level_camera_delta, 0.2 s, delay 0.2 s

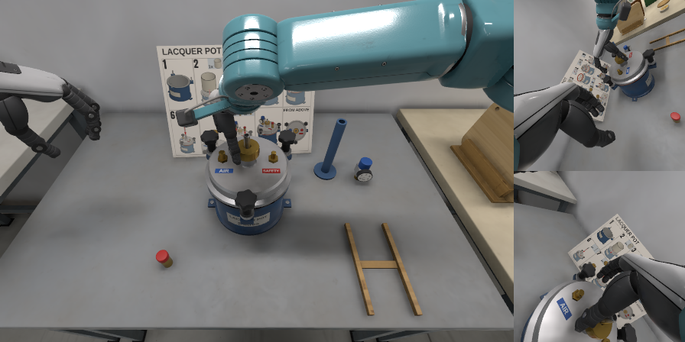R -56 314 346, 0 100 0, -36 0 93, 82, tips 16 -7 125, 21 90 126, 4 90 125. L -288 248 271, 0 100 0, -70 0 -72, 42, tips 15 -18 125, 21 -75 125, 4 -75 125. Base. Head 0 50. Camera 1280, 0 77 64, 100 0 0

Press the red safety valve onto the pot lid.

R509499495500488500492t500504500i500495500m500493500 L500500500t500500500i500499500m500500500 B500500500
